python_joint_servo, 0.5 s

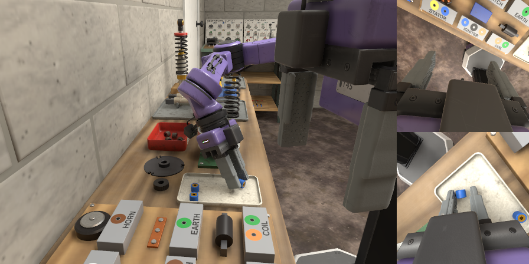R joints 80 27 91 95 -47 -91 -43, 417 19 23, -33 33 -88, 71 70 0, 27. L joints 155 60 40 106 -23 -114 71, 451 329 241, 0 0 -100, 0 -100 0, 94. Torso joints 604. Base. Camera 592 517 352, -16 -91 -38, -98 18 -1
right.servo_j([1.388, 0.470, 1.583, 1.666, -0.813, -1.586, -0.751])
right.gripper.move(0.027)
left.servo_j([2.710, 1.051, 0.699, 1.848, -0.408, -1.996, 1.235])
left.gripper.move(0.094)
torso.move(0.604)
base.move(0.000, 0.000, 0.000)

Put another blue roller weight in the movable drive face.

right.servo_j([1.574, 0.439, 1.478, 1.732, -0.812, -1.561, -0.202])
left.servo_j([2.712, 1.050, 0.699, 1.846, -0.404, -1.999, 1.235])
torso.move(0.603)
